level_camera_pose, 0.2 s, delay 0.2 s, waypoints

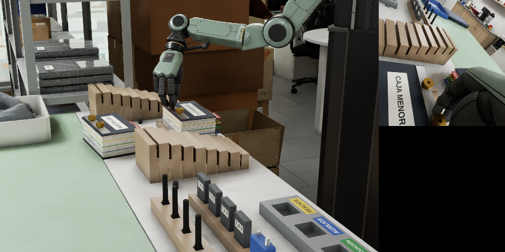R -61 474 1735, 0 100 0, -39 0 -92, 16, tips 19 38 148, 31 73 150, 8 74 150, -13 48 74. Base. Camera 583, 0 31 95, 100 1 0
R485619684500600500461500408016t500500500i500500500m500500500r500500500 B500500500

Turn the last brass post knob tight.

R485619684500600500414501448002t502517495i499492497m500490496r500501495 B501500501
